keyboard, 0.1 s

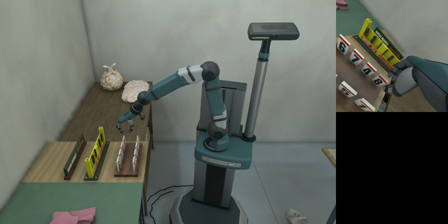R -242 827 1156, 0 100 7, -100 0 -2, 24, tips 15 28 124, 21 66 126, 4 66 125. Base. Camera 1803, -1 52 85, 100 1 0

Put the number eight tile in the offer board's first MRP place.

> a6 f5
